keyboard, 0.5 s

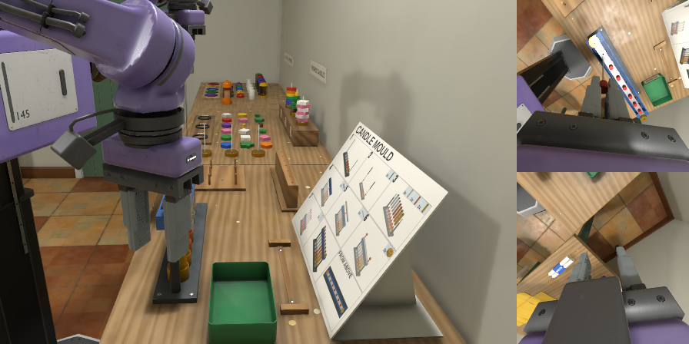R -108 244 413, 0 100 0, 91 0 -41, 42. L -165 117 965, 0 100 0, 76 0 -65, 13. Base. Camera 498, 1 35 94, 100 -2 0

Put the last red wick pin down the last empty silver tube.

L> f33 s1 x7
